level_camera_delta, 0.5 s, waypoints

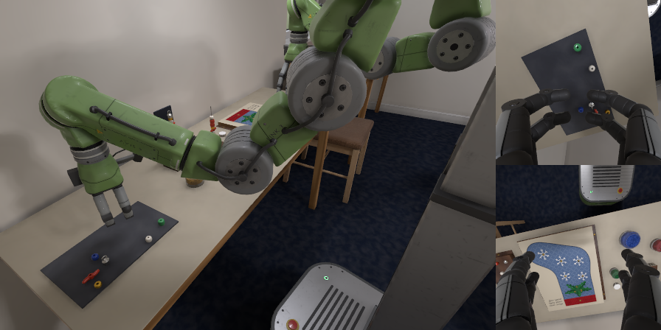R 167 288 947, 0 100 0, -67 0 -74, 126, tips 18 -74 147, 18 74 147, -18 74 147, -18 -74 147. L -298 400 417, 0 100 0, 59 0 -81, 21, tips 18 18 131, 18 -19 131, -18 -18 131, -18 18 131. Base. Camera 495, -1 55 83, 100 2 0

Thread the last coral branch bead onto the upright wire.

R500500500 L462535405500431500500t500500500m500501500r500500500
